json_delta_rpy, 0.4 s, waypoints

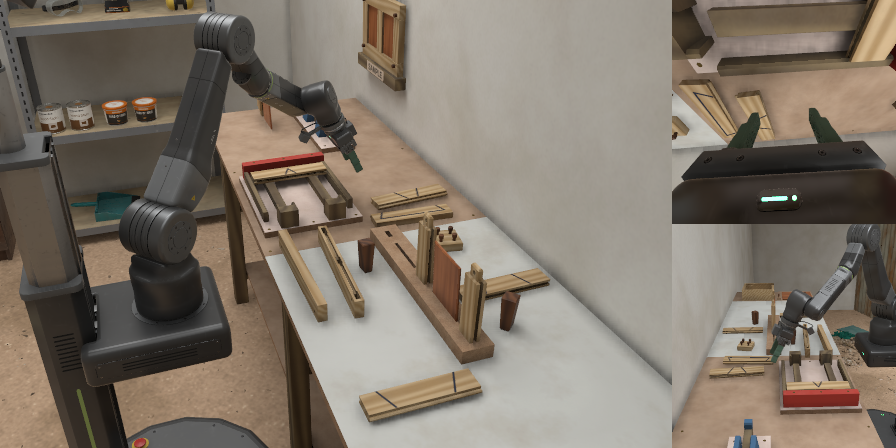R 617 353 116, 43 6 -90, -5 100 4, 70. Base. Camera 41 -1206 864, 28 82 -50, 95 -32 -1

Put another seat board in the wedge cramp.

{"arm": {"position": {"x": 94.9, "y": -63.4, "z": -17.6}, "rotation": {"roll": -2.3, "pitch": -1.6, "yaw": 0.6}, "grip": 0.69}, "base": {"forward": -0.2, "left": -0.1, "turn_left": 0.0}}
